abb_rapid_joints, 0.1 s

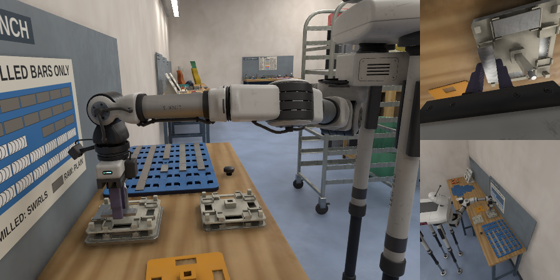R joints -66 103 98 65 75 89 -11, 770 361 73, 0 0 -100, 24 -97 0, 24. Torso joints 578. Base. Camera 462 926 377, 17 -95 -24, -99 -17 -3
MoveAbsJ [-66.5,103.4,98.3,64.7,74.5,88.5,-10.8], vmax, fine, tool0;
g_MoveTo 24.3;
Set_torso [577.6];
Set_base [0.0,0.0,0.0];

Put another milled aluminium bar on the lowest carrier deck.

MoveAbsJ [-67.0,102.2,98.7,65.6,74.9,87.3,-11.1], vmax, fine, tool0;
g_MoveTo 16.1;
